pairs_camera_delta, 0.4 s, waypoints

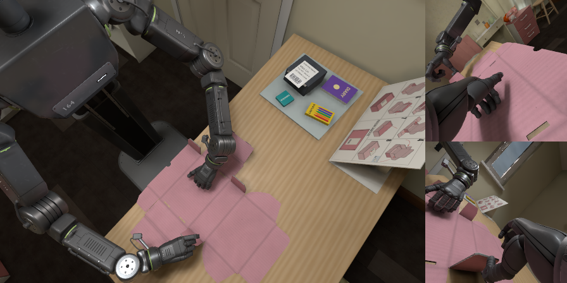R -69 318 757, 56 11 82, 76 -48 -44, 26, tips 15 14 89, 13 68 91, 5 37 62, -8 34 55, -18 33 50. L -32 143 897, 6 40 92, 67 -70 26, 0, tips 56 -75 72, 19 -48 96, 4 -45 97, -10 -45 97, -25 -44 85. Base. Camera 1669, -8 -35 -93

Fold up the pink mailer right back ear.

R: position x=+37 y=-27 z=+18 rotation rx=-1.1 ry=-3.3 rz=+11.4 grip=+4 thumb thumb_x=+1 thumb_y=-5 thumb_z=+1 index index_x=+0 index_y=+0 index_z=+1 middle middle_x=+0 middle_y=+0 middle_z=+0 ring ring_x=+0 ring_y=+0 ring_z=+0 little little_x=+0 little_y=+0 little_z=+0 | L: position x=+2 y=+1 z=+12 rotation rx=+0.9 ry=-0.2 rz=+0.1 grip=+1 thumb thumb_x=+0 thumb_y=+0 thumb_z=+0 index index_x=+0 index_y=-2 index_z=+1 middle middle_x=+0 middle_y=-7 middle_z=+7 ring ring_x=+0 ring_y=-2 ring_z=+1 little little_x=-1 little_y=+0 little_z=+0 | base forward=+0 left=+0 turn_left=-0.1
